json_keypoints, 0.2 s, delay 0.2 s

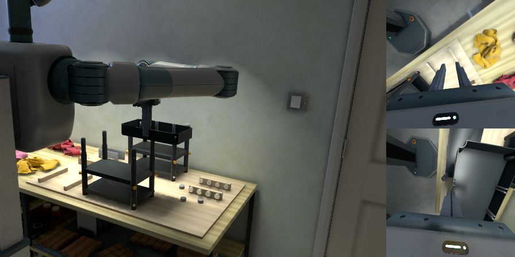R 481 -152 1129, -1 -1 -100, 100 -1 -1, 1. L 462 418 1013, 0 0 -100, 42 91 0, 32. Base. Camera -626 -879 1511, 87 41 -26, 44 -90 5
{"right": {"points": [482.6, -151.5, 1249.2, 470.2, -152.2, 1129.4, 491.6, -152.5, 1129.1]}, "left": {"points": [462.1, 418.2, 1132.9, 472.7, 441.6, 1012.8, 450.9, 394.5, 1013.0]}, "base": [0.0, 0.0, 0.000]}

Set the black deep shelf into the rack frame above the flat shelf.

{"right": {"points": [470.2, -65.9, 1242.5, 459.9, -66.2, 1122.5, 480.1, -66.3, 1122.5]}, "left": {"points": [461.9, 418.2, 1132.9, 472.5, 441.8, 1012.8, 450.7, 394.7, 1012.9]}, "base": [0.0, 0.2, 0.000]}
